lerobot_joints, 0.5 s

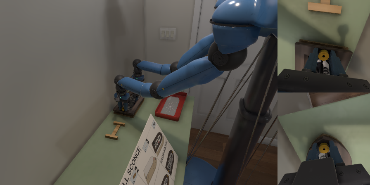R joints 8 35 58 0 -93 81, 632 -297 58, 0 0 -100, -100 -2 0, 31. L joints -22 42 45 0 -87 -67, 625 -2 60, 0 0 -100, 100 1 0, 31. Torso joints 735. Base. Camera 137 811 766, 35 -78 -53, -92 -38 -4
{"right_j1.pos": 8.3, "right_j2.pos": 35.0, "right_j3.pos": 57.9, "right_j4.pos": 0.0, "right_j5.pos": -92.9, "right_j6.pos": 80.7, "right_grip.pos": 33, "left_j1.pos": -21.8, "left_j2.pos": 42.2, "left_j3.pos": 45.0, "left_j4.pos": 0.0, "left_j5.pos": -87.3, "left_j6.pos": -67.5, "left_grip.pos": 33, "t1.pos": 735.1, "forward.pos": 0.0, "left.pos": 0.0, "turn_left.pos": 0.0}

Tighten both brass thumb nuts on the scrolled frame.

{"right_j1.pos": 8.4, "right_j2.pos": 34.9, "right_j3.pos": 58.0, "right_j4.pos": 0.0, "right_j5.pos": -92.9, "right_j6.pos": 32.1, "right_grip.pos": 22, "left_j1.pos": -21.8, "left_j2.pos": 42.1, "left_j3.pos": 45.2, "left_j4.pos": 0.0, "left_j5.pos": -87.4, "left_j6.pos": -19.0, "left_grip.pos": 22, "t1.pos": 735.1, "forward.pos": 0.0, "left.pos": 0.0, "turn_left.pos": 0.0}
